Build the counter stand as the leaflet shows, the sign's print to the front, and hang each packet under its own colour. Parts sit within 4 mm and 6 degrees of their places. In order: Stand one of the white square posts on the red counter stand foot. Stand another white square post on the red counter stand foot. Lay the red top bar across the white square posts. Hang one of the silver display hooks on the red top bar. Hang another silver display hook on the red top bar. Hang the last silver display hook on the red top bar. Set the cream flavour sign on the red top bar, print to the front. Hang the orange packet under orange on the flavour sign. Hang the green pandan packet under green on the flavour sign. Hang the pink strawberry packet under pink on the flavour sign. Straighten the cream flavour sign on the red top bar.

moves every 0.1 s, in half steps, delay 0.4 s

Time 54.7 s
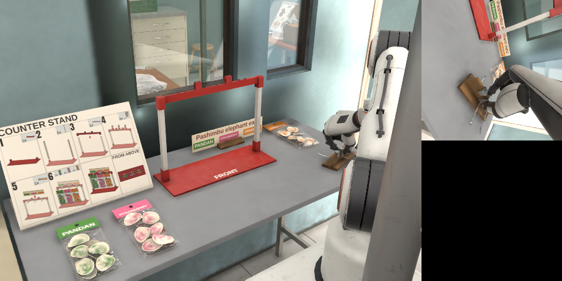C525 R620667583535582545422499562000t529550678i530584680m508550602r487547596l472548587e596550460

R499458498
R499446498
R495446497502500499500
R479440498506506498500
R459434496510512497500
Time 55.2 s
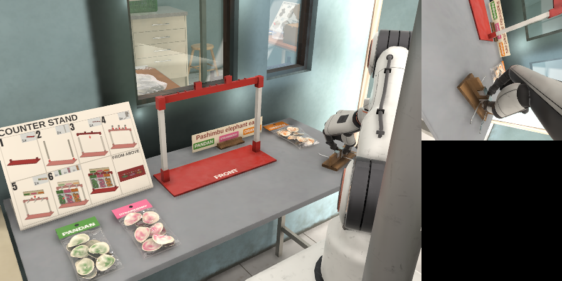C525 R620666583535582545422499562000t530551677i530584680m508550602r487547596l472548587e596549459

R438428497509514495500
R425430496506512494500
R415430498506512492500
R415432498504512492500
R413432498502510493500
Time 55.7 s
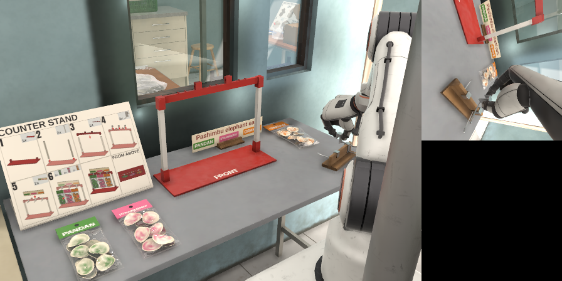C525 R616650584537580547424497565000t530551677i530585680m508550602r487547596l472548587e591538454

R415434498502510493500
R429444495503508495500
R442454495503506495500
R448460496501506497500
R438452497501508497500
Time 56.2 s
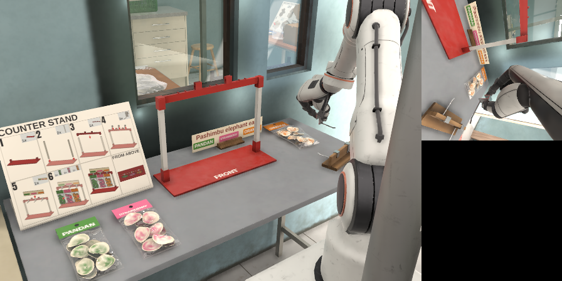C525 R594631584547575546432498573000t530551677i530585680m508550602r487547596l472548587e576525446

R425440495501508496500
R417432495501508496500
R413432496499508496500
R413434498497506499500
R412436501496504501500
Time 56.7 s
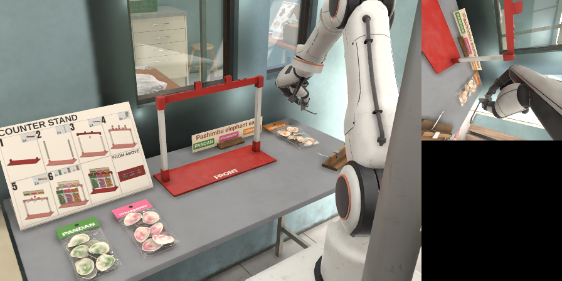C525 R577618584554572544438499578000t530551677i530585680m508550602r487547596l472548587e566519441

R413438505495504504500
R411446510492502507500
R413458517488496510500
R419470522487494512500
R435480519489494512500
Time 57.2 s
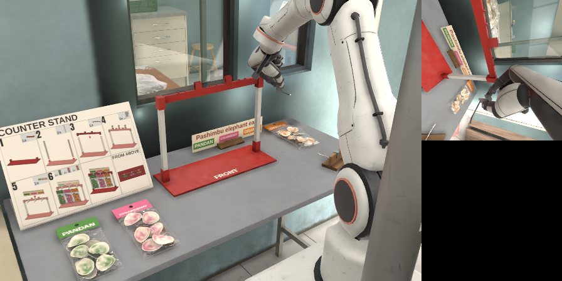C525 R554600584558571539443501582000t530551677i530585680m508550602r487547596l472548587e557517437

R452488515493492511500
R476492510496494508500
R495498504
hold
hold
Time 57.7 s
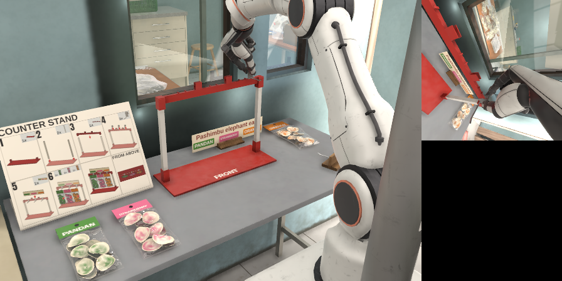C525 R531590588551580532441505581000t530551677i530585680m508550602r487547596l472548587e550525444

hold
R501496497501500502500
R501498497
R504502499503496501500
R504506501503492501500
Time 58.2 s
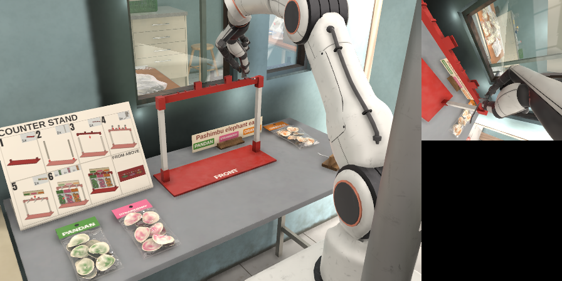C525 R527590590548582532439505579000t530551677i530585680m508550602r487547596l472548587e549527447

R504508499503492501500
R502508499503494501500
R501512502500496500500
R497514503498498501500
R495514504
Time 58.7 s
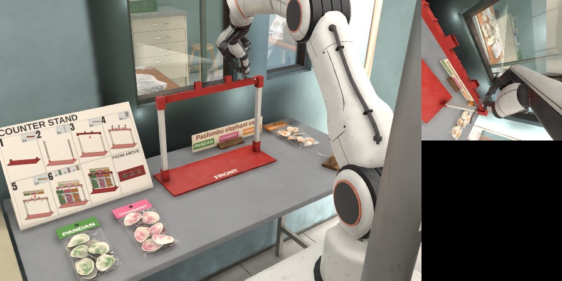C525 R527591590546582534437504577000t530551677i530585680m508550602r487547596l472548587e550526446

R497512503
R498512501
R501512497503500501500
R503510495505500503500
R503504495
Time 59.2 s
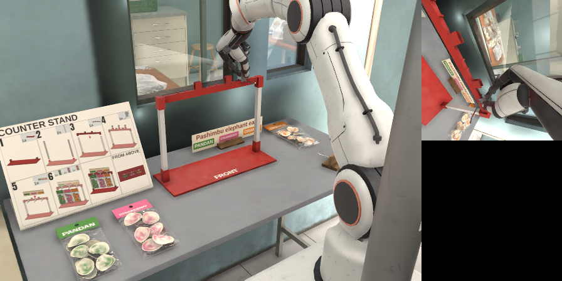C525 R527595591544582535434503575000t530551677i530585680m508550602r487547596l472548587e550527447

R501500496503500501500
hold
hold
R501498497
hold
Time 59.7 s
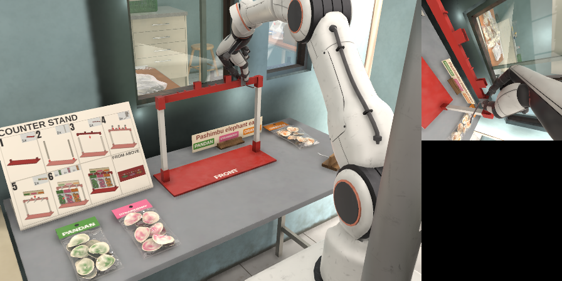C525 R527598592544582537434501575000t530551677i530585680m508550602r487547596l472548587e550527447

hold
R503498497
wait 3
R499502496503498501500
R498506494
R500506494504498501500
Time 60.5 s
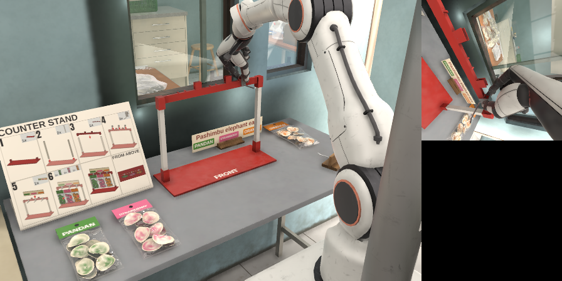C525 R527598591543582537434501575000t530551677i530585680m508550602r487547596l472548587e551526446

R499506496504498501500
R501508496
R501510496
R501506497
hold
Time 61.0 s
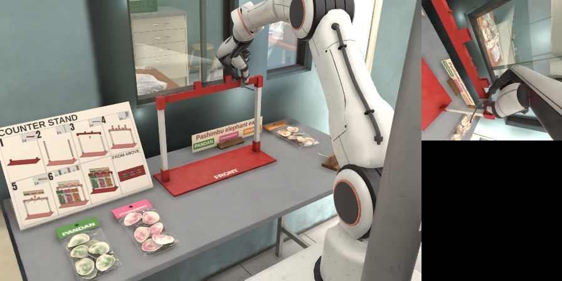C525 R527600591542581540433498574000t530551677i530585680m508550602r487547596l472548587e551525445

hold
Rt505489499i500506500
R501500497t509491498
Rt511490498i500506500
Rt500490500i500504500
Rt493495501i500503499
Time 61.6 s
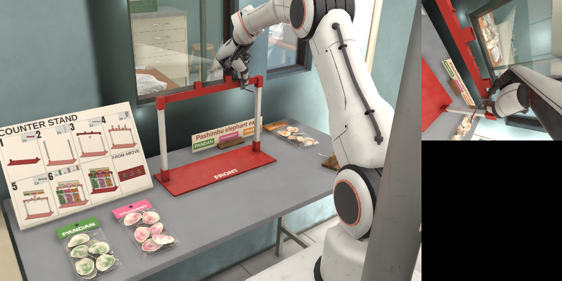C525 R527601591542581540433498574000t530551677i530585680m508550602r487547596l472548587e551525445

Rt491498502i500503500
Rt494501501i500502499
Ri500500499
Rt499501500i500500499
hold
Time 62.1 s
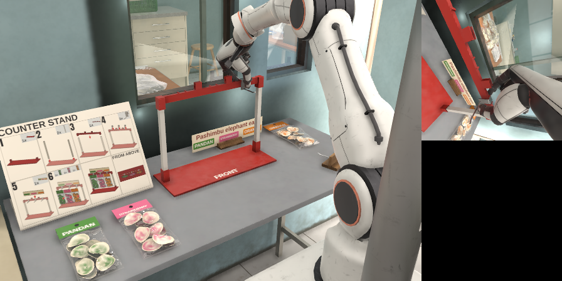C525 R527602591542581540433498574013t534537676i530592679m508550602r487547596l472548587e551525445

hold
R501476497
R503454497
R522444495501498502500
R546454492499496504500
R574470489497496503500
R594492487494496502500
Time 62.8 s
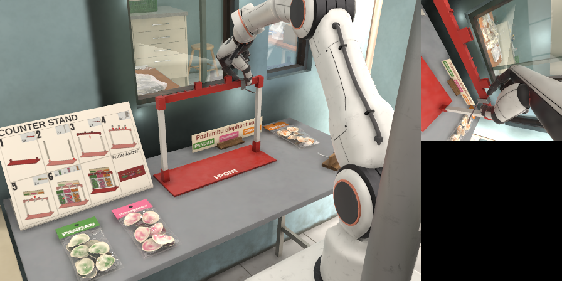C525 R527598591542581541433498574012t530538677i530593678m508550602r487547596l472548587e551525445

R604514490494496502500
R603530493494496502500
R596544499494496500500
R589552503494496500500
R586558506
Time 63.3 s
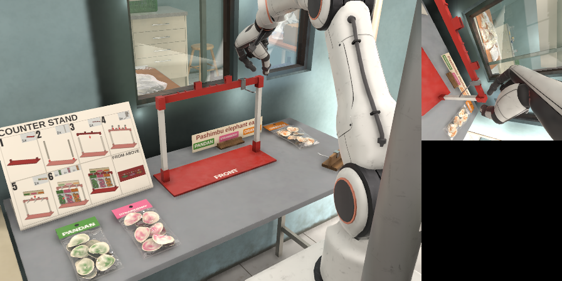C525 R544591588539583540430498572012t530538677i530594678m508550602r487547596l472548587e558520441

R586560506497498499500
R584564507497496499500
R582564507
R582564507500498500500
R582564507500496500500
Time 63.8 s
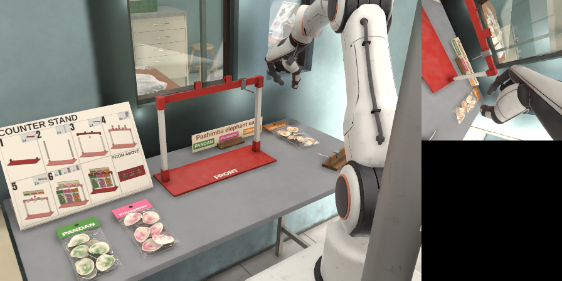C525 R569605589537585538428501569012t530538677i530594678m508550602r487547596l472548587e568522444

R580566506502496499500
R580566506502496499500
R579566504504496499500
R579564504
R578566502504498501500
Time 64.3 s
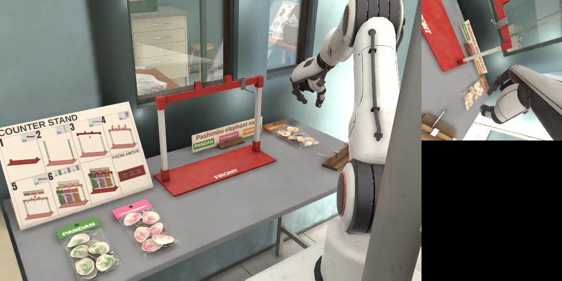C525 R592624592536585538425502566012t530538677i530594678m508550602r487547596l472548587e578531452

R578566502506496500500
R576564501508496498500
R571558498508498499500
R556548499506498500500
R539534498
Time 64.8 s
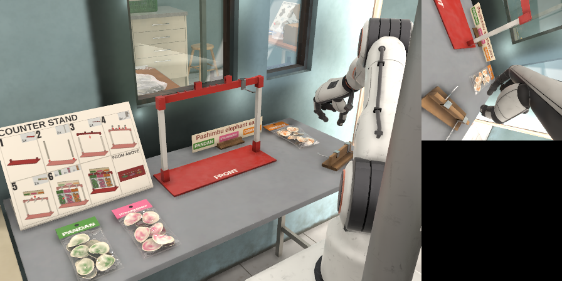C525 R614643593535585541423501564012t530538677i530594678m508550602r487547596l472548587e589543458

R520514498504500499500
hold
R499496496
hold
R499500498
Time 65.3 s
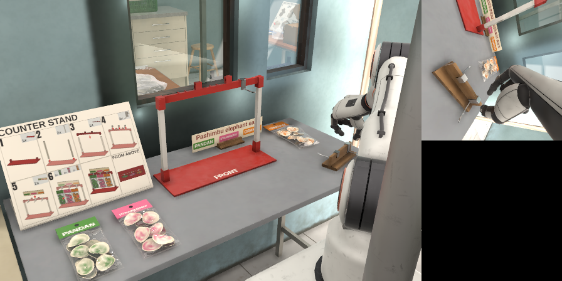C525 R630657594534583545422498562012t530538677i530593678m508550602r487547596l472548587e599556462

R497514499
R496530499497502499500
R497536499
R500530500
R499526498
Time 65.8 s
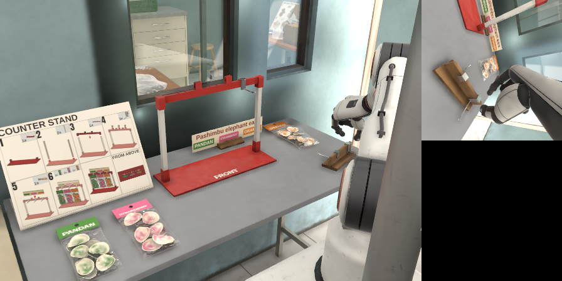C525 R630657594534582546422498562012t530538677i530594678m508550602r487547596l472548587e599556462

R499520496
R499508496
R499500498
hold
hold
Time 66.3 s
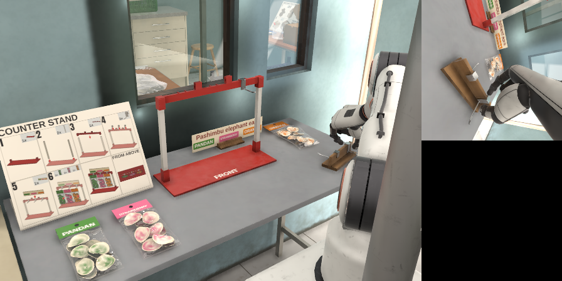C525 R630666594535582544422499563012t530538677i530594678m508550602r487547596l472548587e600562464

hold
hold
R499496496
R497496497
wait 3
Rt499511500i501494500
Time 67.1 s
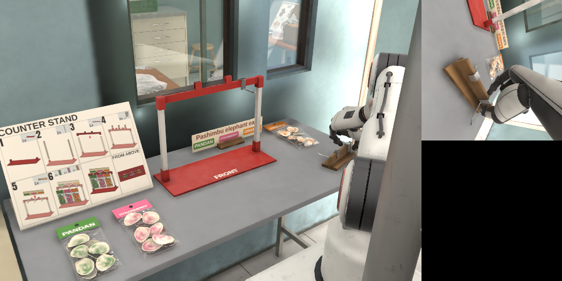C525 R629667594535582545422499563012t530538677i530594678m508550602r487547596l472548587e600563464

hold
Rt500510500i501494500
Ri500494500
Rt500506500i500494500
Rt500508499i499494500
Rt500509498i499494499
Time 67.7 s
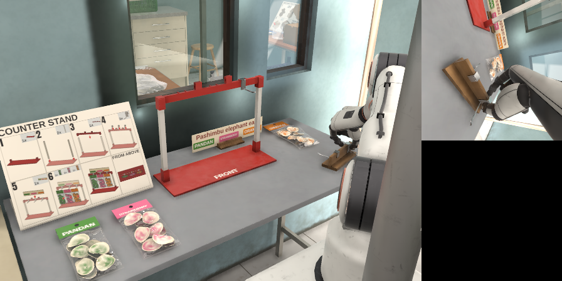C525 R629667594535582545422499563000t529548677i531588678m508550602r487547596l472548587e599562464

Rt501509497i499491498
Rt502508497
Rt502506497
hold
hold
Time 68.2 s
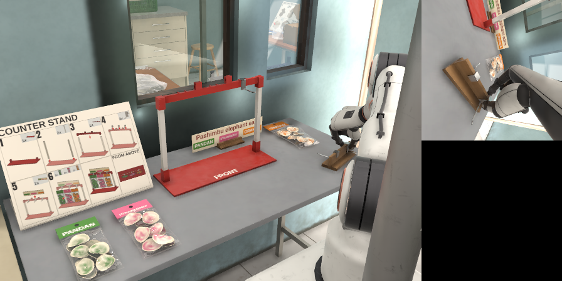C525 R629667594535582545422499563000t529551678i530585680m508550602r487547596l472548587e599562464

R499478498
R499458498
R499446496
R496448495
R482442495496504499500
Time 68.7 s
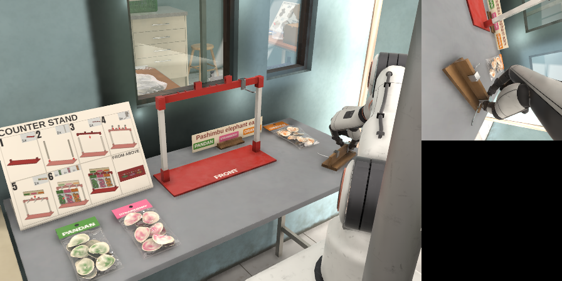C525 R629667594535582544422499563000t530550677i530583680m508550602r487547596l472548587e599562464

R460434494493506498500
R436430491491506499500
R424432486491504499500
R417432484491504499500
R415434483491506499500
